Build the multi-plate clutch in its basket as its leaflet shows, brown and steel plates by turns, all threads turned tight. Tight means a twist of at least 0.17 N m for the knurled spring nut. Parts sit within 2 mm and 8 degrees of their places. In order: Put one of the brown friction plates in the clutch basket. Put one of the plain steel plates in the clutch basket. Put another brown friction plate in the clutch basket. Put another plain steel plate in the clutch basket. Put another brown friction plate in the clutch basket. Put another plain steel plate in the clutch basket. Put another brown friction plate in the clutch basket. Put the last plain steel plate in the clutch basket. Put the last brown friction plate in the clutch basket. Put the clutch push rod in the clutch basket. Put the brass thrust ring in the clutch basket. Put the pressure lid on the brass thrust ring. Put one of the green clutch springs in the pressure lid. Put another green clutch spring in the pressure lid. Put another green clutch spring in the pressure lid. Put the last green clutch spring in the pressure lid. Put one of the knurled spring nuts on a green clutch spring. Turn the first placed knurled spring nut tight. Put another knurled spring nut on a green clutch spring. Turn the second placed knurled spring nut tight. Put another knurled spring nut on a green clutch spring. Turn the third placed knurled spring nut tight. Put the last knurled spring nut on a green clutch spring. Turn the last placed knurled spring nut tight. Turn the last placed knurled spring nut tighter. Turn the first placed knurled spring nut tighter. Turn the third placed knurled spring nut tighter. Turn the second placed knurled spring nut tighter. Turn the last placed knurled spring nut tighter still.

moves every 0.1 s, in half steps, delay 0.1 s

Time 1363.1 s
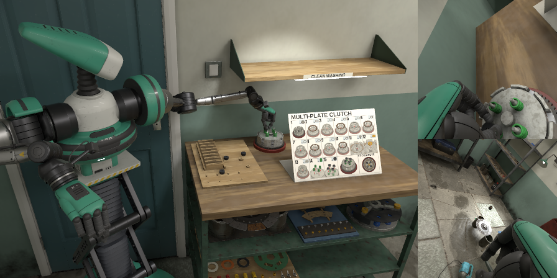C527 R433630388511599492579486440004t515532625i516561626m507543574r490540566l479539559e323594406 L575674633500600500407500462000t523460622i516443623m507456564r490459557l479459552e470630604

L492502509499568502500i503519492r500498499l500499499
L492504509499564502500
L493504508498542499500
Li504520491
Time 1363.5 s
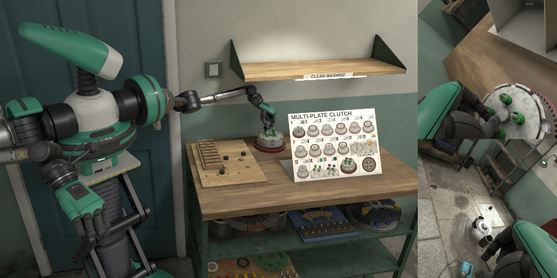C527 R433630388511599492579486440004t515532625i516561626m507543574r490540566l479539559e323594406 L575673634500600500400500509000t528451618i516443624m507455563r490457556l478458551e476627602

hold
hold
L491504507t492497500i503517493r500500501l500500501
Lt492509504i501506498m500500502r500502504l500500503
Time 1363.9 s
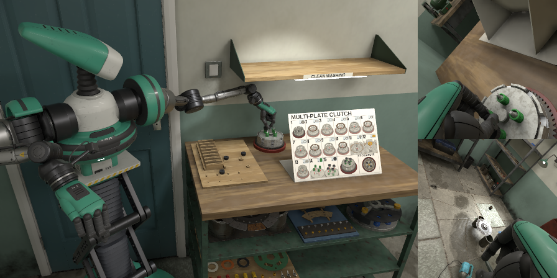C527 R433630388511599492579486440004t515532625i516561626m507543574r490540566l479539559e323594406 L575673634502600500401502517000t525448617i516444624m507455563r490457555l478458551e477626601

L491506504501494503500t491522507i499494501m500501508r500502507l501502506
L491506504501482503500t491527507i499489501m499501510r500502508
L490506505500454504500t489531507e464512518
L490510508498428503500t489534507m500500504r500501503l500500502
